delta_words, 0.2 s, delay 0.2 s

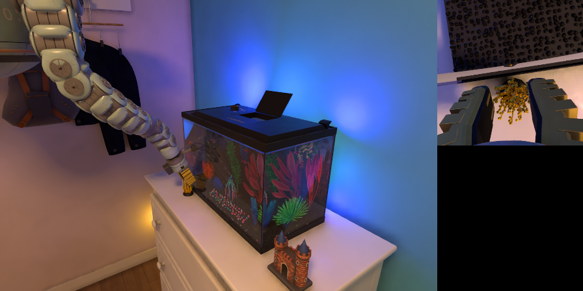R -134 452 918, 36 91 22, 52 0 -86, 35. Camera 482, -1 32 95, 100 2 0

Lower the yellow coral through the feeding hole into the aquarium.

R up 7 tipaway 0 close 6
